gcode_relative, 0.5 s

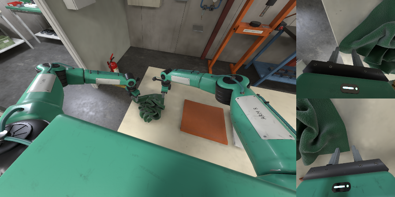R 656 53 823, -5 0 -100, 99 12 -5, 40. L 540 269 825, -2 -5 -100, -40 -91 5, 42. Base. Head 17 54. Camera 126 24 1491, 55 17 -82, 30 -95 0

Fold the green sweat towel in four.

T1 G91 G1 X-0.2 Y-0.7 Z-8.6
T2 G91 G1 X-0.6 Y-0.2 Z-11.9
